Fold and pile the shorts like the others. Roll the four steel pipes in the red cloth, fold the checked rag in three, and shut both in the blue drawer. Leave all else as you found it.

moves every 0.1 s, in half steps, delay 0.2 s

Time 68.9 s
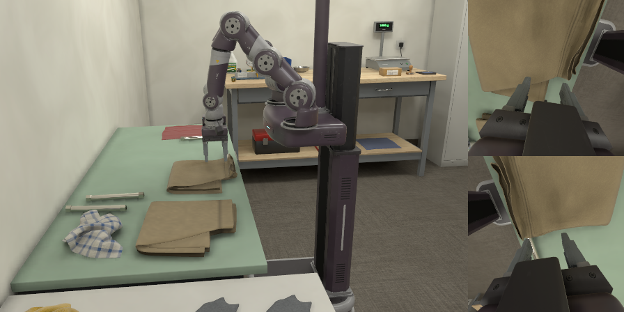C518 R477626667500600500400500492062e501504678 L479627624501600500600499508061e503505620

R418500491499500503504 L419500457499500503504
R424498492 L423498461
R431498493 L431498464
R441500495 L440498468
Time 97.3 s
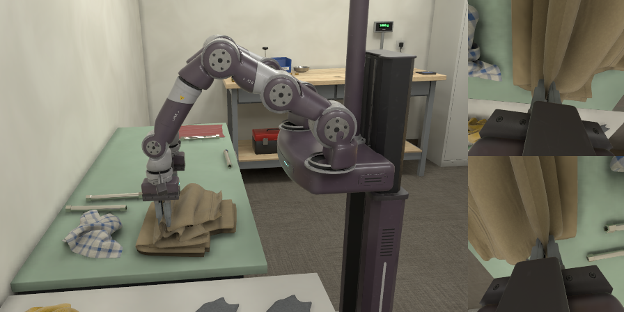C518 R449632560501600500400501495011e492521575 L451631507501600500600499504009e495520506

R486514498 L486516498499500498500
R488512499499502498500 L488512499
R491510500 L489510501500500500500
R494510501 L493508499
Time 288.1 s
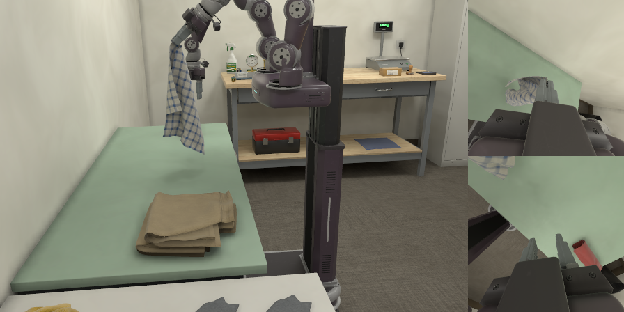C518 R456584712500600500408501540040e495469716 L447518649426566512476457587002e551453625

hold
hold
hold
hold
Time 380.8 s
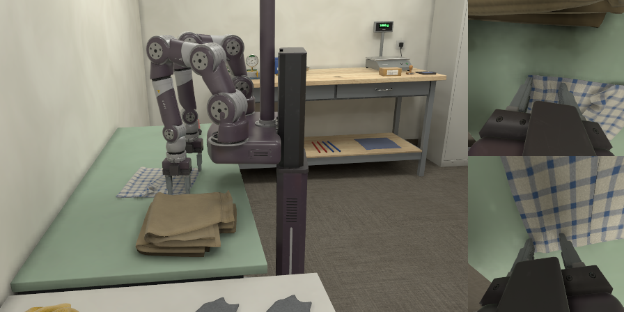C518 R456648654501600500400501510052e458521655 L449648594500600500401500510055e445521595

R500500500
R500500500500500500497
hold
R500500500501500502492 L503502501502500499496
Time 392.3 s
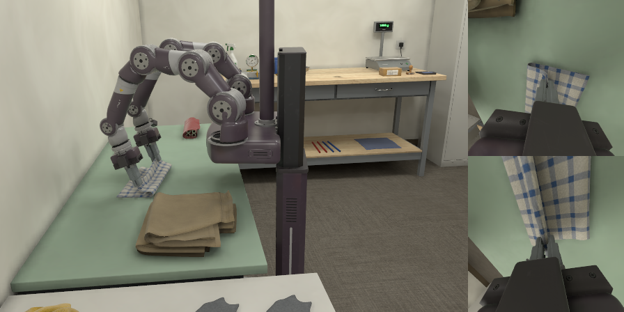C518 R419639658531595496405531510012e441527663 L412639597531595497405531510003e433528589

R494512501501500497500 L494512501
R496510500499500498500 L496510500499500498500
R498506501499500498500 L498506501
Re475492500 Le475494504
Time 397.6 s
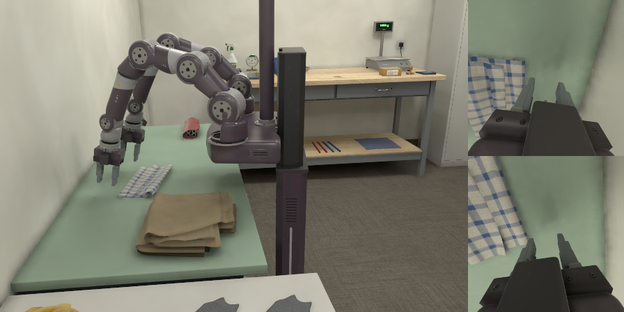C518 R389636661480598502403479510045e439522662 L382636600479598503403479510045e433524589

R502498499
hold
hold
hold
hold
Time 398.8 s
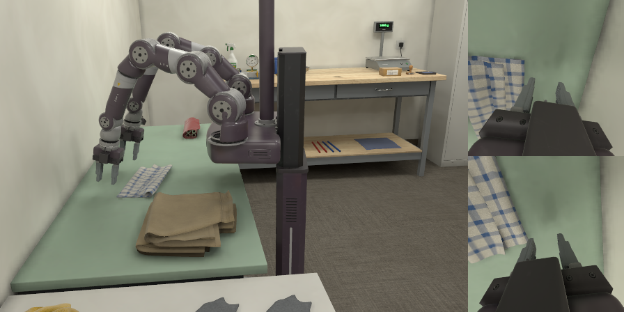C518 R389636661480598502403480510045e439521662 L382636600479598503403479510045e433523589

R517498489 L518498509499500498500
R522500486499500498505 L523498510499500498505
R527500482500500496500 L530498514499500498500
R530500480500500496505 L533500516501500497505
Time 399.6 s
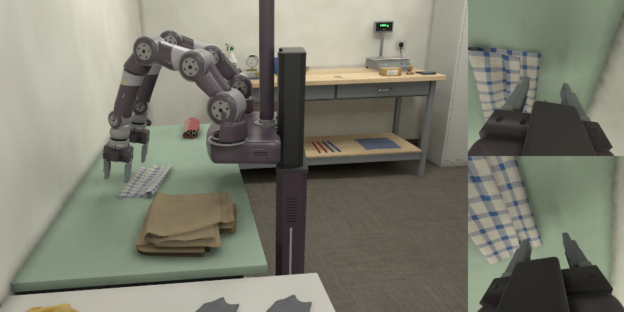C518 R397636655482598502402482510071e441519659 L391636605482598502402482510070e436521592

R523502492500500496500 L527500504
R522504495500500496505 L526504502499500498504
R523504497 L525506500498500496500
R523506497499500498504 L522506500500500496505
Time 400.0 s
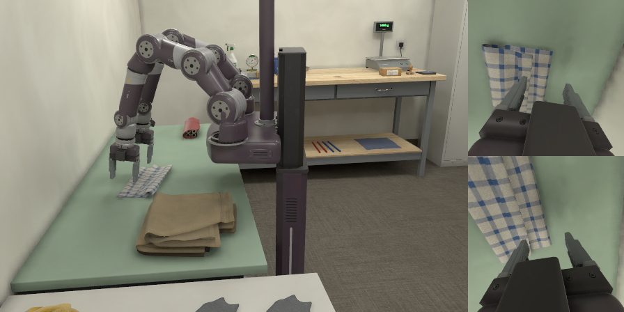C518 R402636653485599502402485510080e443518657 L397636606485599502402485510079e438519593

R524508499498500496500 L521506498
R524510499500500496504 L521508496501500497504
R521510498 L521510496500500496500
R517510498499500498505 L521512496500500496504
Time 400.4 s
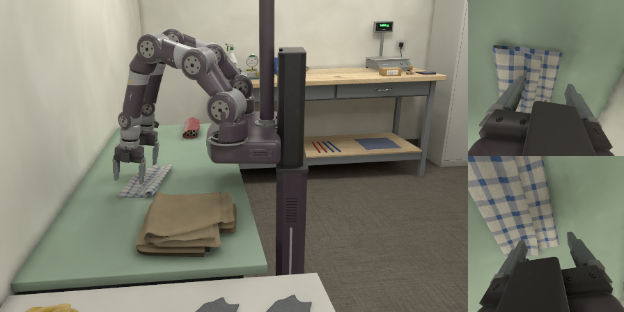C518 R407638653487599501401487510088e443518656 L402638606487599502401487510088e439519594

R515510499499500498500 L517510498
R513512500 L511510499
R509512500 L506510499
R506512499 L506510499
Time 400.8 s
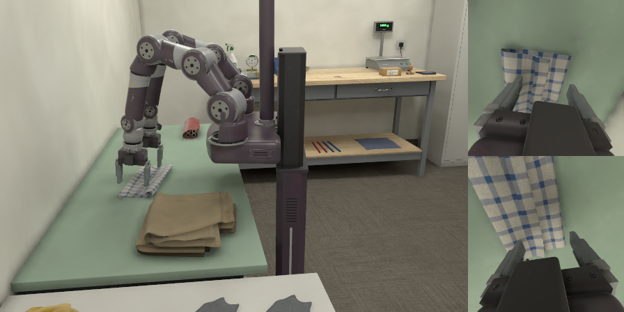C518 R410641652489599501401489510092e443519656 L405641605489599502401489510091e438521594

R506512499 L506512499
R506512499 L506514499
R504512500 L506514499
R504512500 L504516500
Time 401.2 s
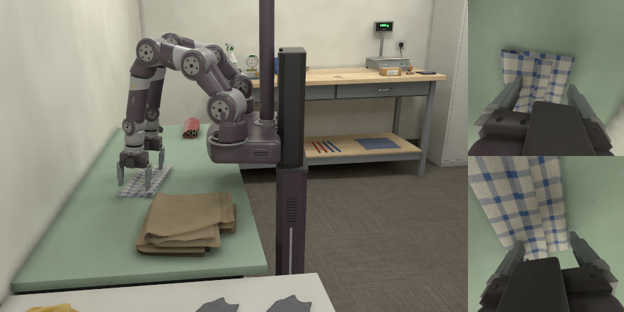C518 R411644652489599501401489510092e442521656 L406643605489599502401489510091e437522594

R502508499 L502510499
R502504499
L502504499
hold
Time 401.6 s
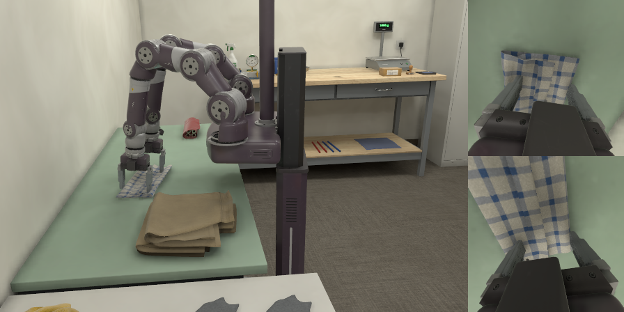C518 R412646652489599501401489510092e441523655 L407645605490599502401490510091e436524595

hold
L502502499
R502496499 L500500500
R500494500 L500498500
R498494501 L497496499
R496496502 L496496500
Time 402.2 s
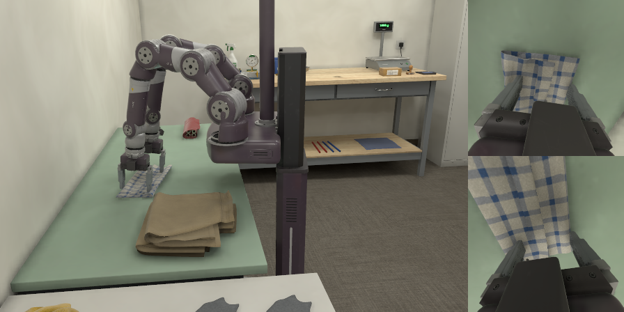C518 R412646652489599501401489510092e441523655 L407645605490600502401490510091e436524595

R494498501 L492496502
R489498501 L489498501
R485498501 L485498501
R483498502 L483498502
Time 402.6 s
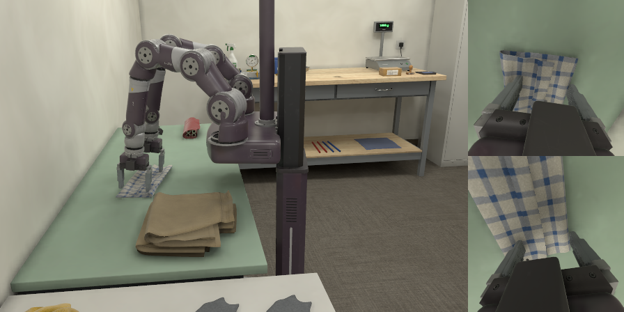C518 R411645652489599501401489510092e441523656 L406645605490599502401489510091e436524595

R482498500500500500500 L483500502
R483498502 L482498500
R483498502 L482498500
R482498500 L485498501
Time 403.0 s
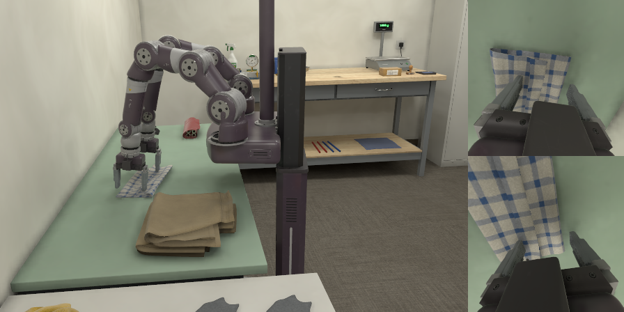C518 R407645653489599501401489510092e439524656 L402645606490599502401489510092e435525595

R485500501 L483498502
R485498501 L483498502
R483498502 L483500502
R483498502 L483500502
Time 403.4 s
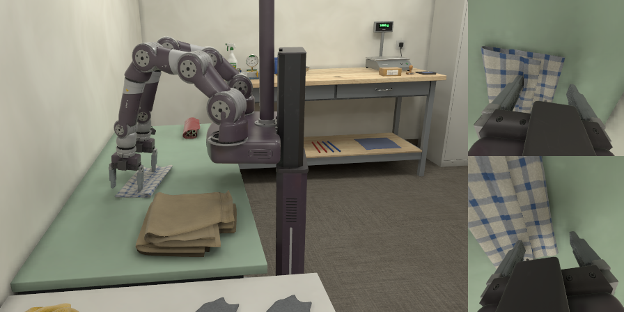C518 R403646653490599501401489510092e438525657 L398645606489599502401489510091e434526594

R480498501 L480498501
R480498501 L480498501
R483498502 L480498501
R483498502 L483498502
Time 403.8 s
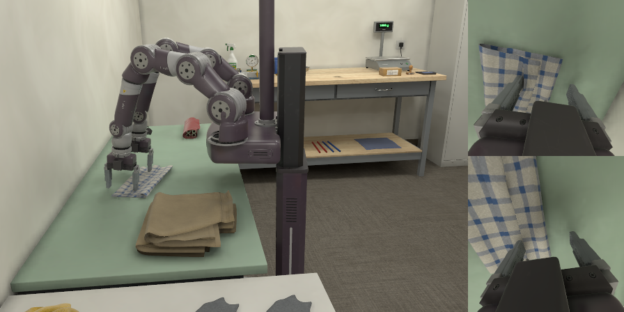C518 R399645654489599501401489510092e437526657 L393645606490599502401489510092e432528594

R481498503 L485500501
R483498502 L483498502
R485498501 L483498502
R487498500 L485500501
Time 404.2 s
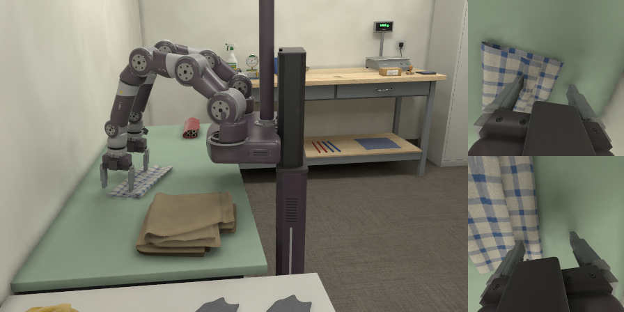C518 R394645654489599501401489510092e436528658 L389645607490599502401489510092e431530594

R487498500 L487498500
R489498501 L489498501
R491498500 L491498500
R491494500 L492496502
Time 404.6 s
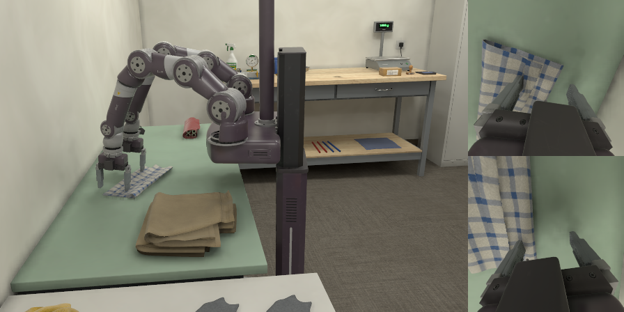C518 R391645654489599501401489510092e435530658 L386645607490599502401489510092e430531594

R494490501 L494492501
R496486500 L496486500
R496480500 L496480500
R496476500 L496478500
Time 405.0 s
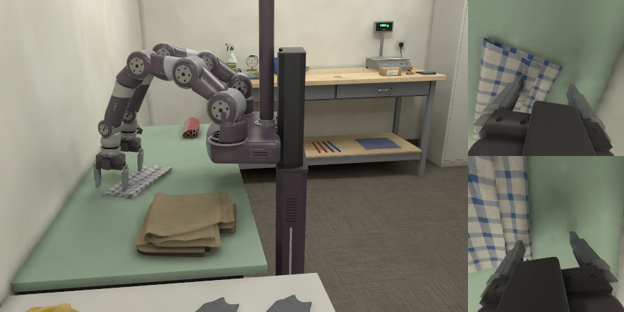C518 R389645655489599501401489510092e434530658 L384644607489599502401489510091e429532594

R496474500 L496476500
R496476502 L496478500
R496478502 L496480500
R498484501 L498484501
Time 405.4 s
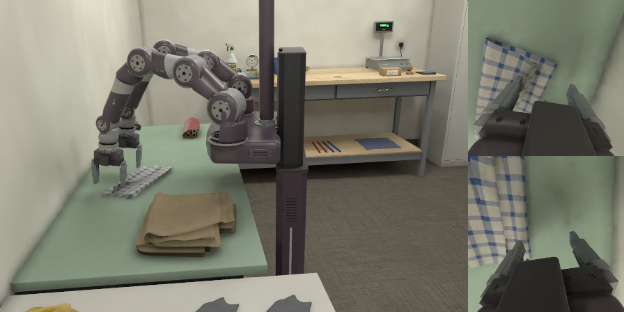C518 R387640655489599501401489510092e435527659 L382640607489599502401489510091e430529593

R500488500 L500488500
hold
hold
hold
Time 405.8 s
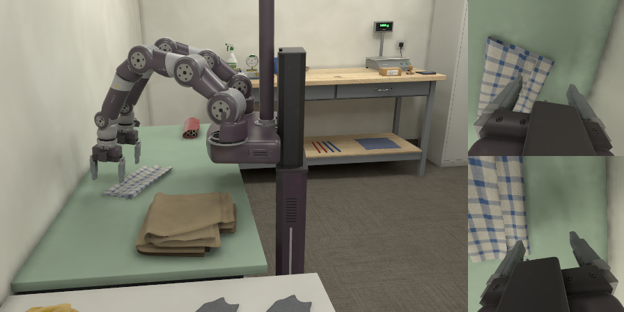C518 R387637655489599501401489510092e436525659 L381637608489599502401489510091e431528593

R502496504500500500495 L504494498500500500494
R504490507501500502491 L506488495499500498488
R504484512 L509482491
R505480518500500504496 L511476487499500498493
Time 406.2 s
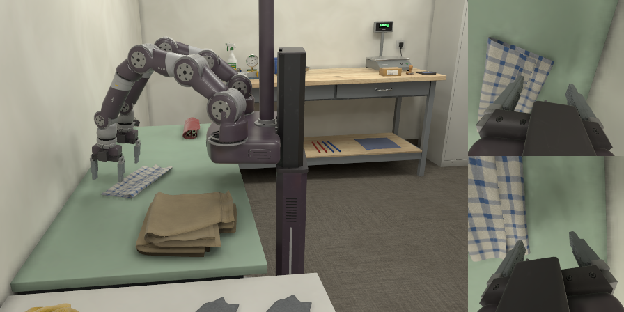C518 R386636655489599501401489510083e436525659 L382636607490599502401489510079e431527593

R505478522500500504500 L517470484
R507476526501500506495 L518466482499500498494
R506476529501500506500 L518466479
R506478529501500506496 L521468480498500496493
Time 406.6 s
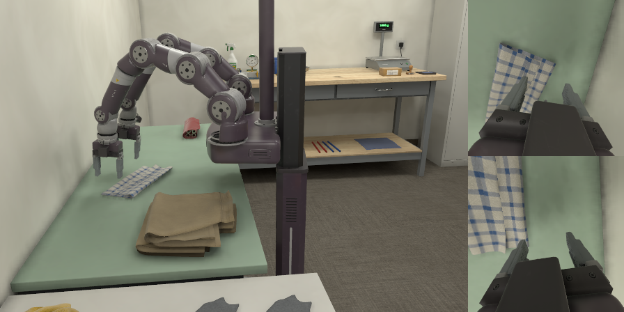C518 R387632659486599501401486510074e439522661 L384631604491600501401491510066e433523591

R507484526502500508500 L523470479
R507488526502500508496 L523472479
R507494526500500509500 L525474478501500497500
R504498525501500511496 L531476477500500496500
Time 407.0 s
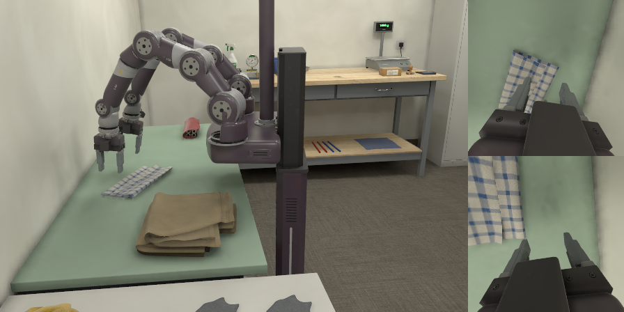C518 R388629665481598502402481510066e442517664 L388625600492600500401492510060e437517588

R505498527503500514500 L537478476
R506498529502500517496 L542478473498500496497
R506498529502500517500 L550478470
R507498526502500517496 L553478468500500496500
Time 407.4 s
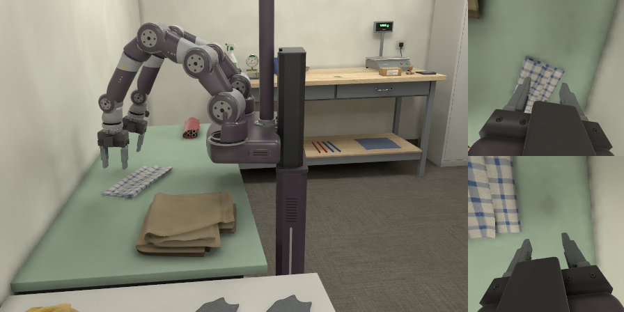C518 R389628671472596503405472509058e444515668 L395620595494600500401494510060e441511585

R505498522501500520500 L556478469
R506498520502500521496 L559478467
R510496515503500519500 L560478468498500496500
R515500510504500516496 L560478468498500496497
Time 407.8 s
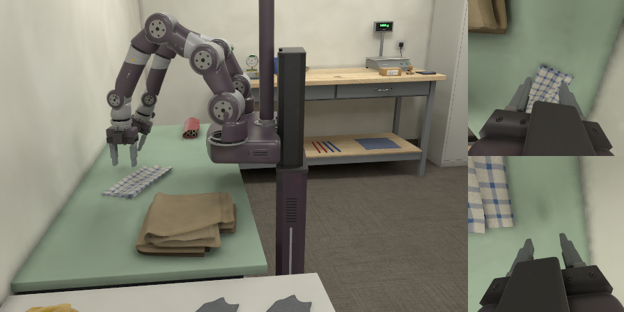C518 R390628676459591503409459509050e448516671 L406616588496600500401496510057e449504581

R513502504502500517500 L558482469500500496500
R514502502502500517497e571546494 L552484470e519490490
R513502500501500515500e559540496 L543486478e524480490
R513502500500500513500e537524497 L534488482499500498500e521486493
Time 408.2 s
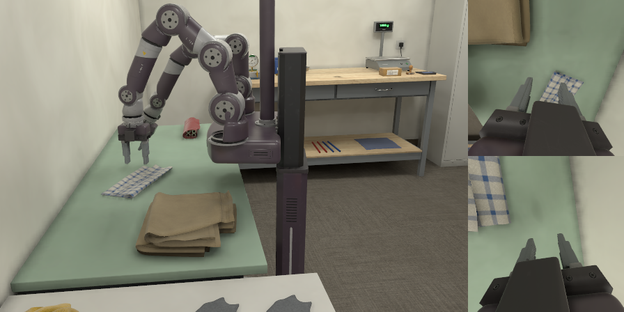C518 R391628678447585505416447508043e463524671 L418612581498600500401498510054e458498577

R512502501501500511497e517508498 L528490485e520490494
R512500501502500512500e508500498 L528492485499500498497e521492493
R513498500502500517496e506498499 L530492484
R513498500501500520500e504500498 L528492488499500498500
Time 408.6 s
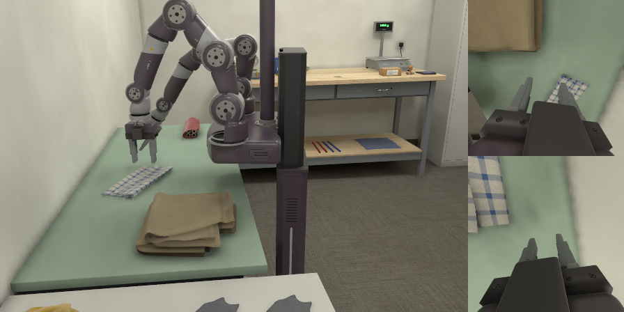C518 R393628678439579506421439508040e472529670 L425609577499600500401499511054e463495575

R512498501501500520497e500502500 L519494493
R512500501501500515500e497502499 L509496495
R509498500502500512497e496502500 L504498498
R506498499501500511500e493500499 Le500500500
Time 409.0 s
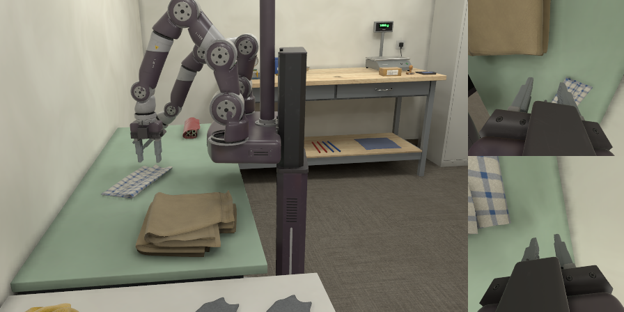C518 R396628678429570507431428507034e473529670 L430608575499600500401500510051e467493574

R506498499500500509500
hold
hold
hold
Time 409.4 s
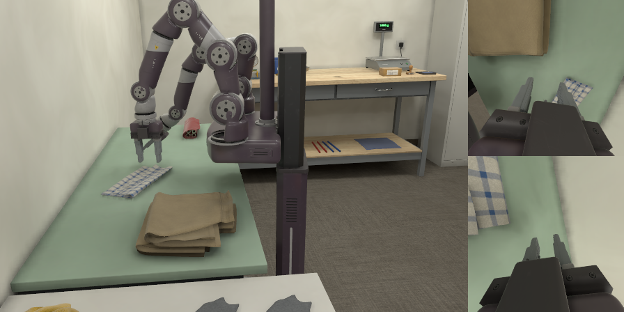C518 R397628678424564507436424506031e472529670 L430608575500600500401500510051e467493573

hold
B497497501
B492493501
B487489502
B483485503
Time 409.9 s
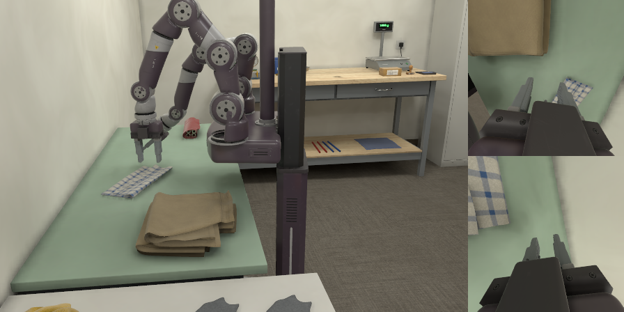C518 R397628678424564507436424506031e473529670 L430608575500600500401500510051e467493574

B479480504
B474476505
B470472506
B466469507
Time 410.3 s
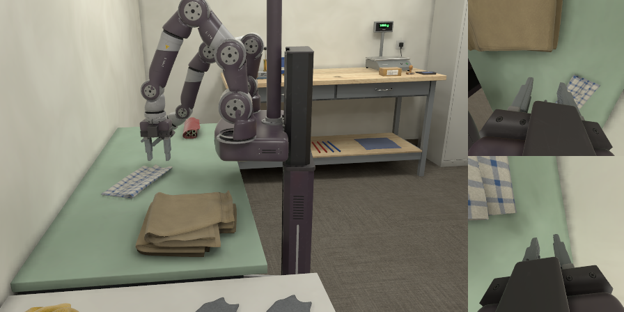C518 R404628682424564507436423505031e480529676 L438608579500600500400500510051e475493579

B463466507
B459463507
B457460508
B454458509
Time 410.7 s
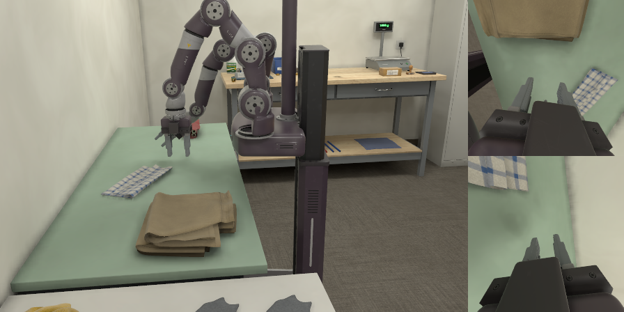C518 R418628692424564505436424504031e494529687 L454608590500600500400500508051e492493590

B451455510
B449454510
B447451510
L503498501 B446450510
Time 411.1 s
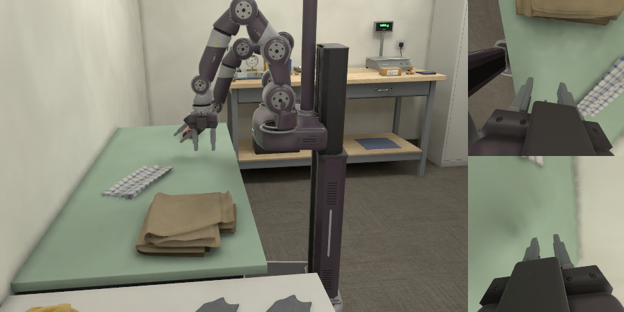C518 R438628706424564503436424503031e514529702 L476608604500600500400500505051e513493605

B446450510
B446450510
B446450510
B446451510
